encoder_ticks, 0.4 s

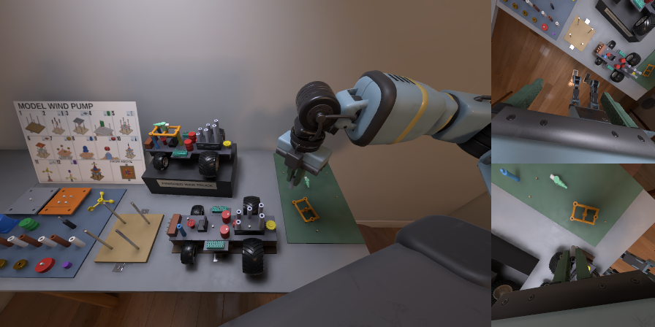R joints 121 57 -91 121 -86 91 -52, 430 -253 175, 0 0 -100, -90 -43 0, 11. L joints 158 46 -84 105 -50 115 -110, 367 225 464, 0 0 -100, 0 -100 0, 110. Torso joints 408. Base. Head -20 45. Camera 189 -28 536, 67 -24 -71, -34 -94 0
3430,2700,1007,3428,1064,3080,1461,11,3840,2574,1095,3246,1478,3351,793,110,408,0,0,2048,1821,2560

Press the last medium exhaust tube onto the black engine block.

3465,2557,1046,3469,1127,3102,1650,0,3840,2575,1096,3246,1478,3351,793,110,408,0,0,2048,1821,2559
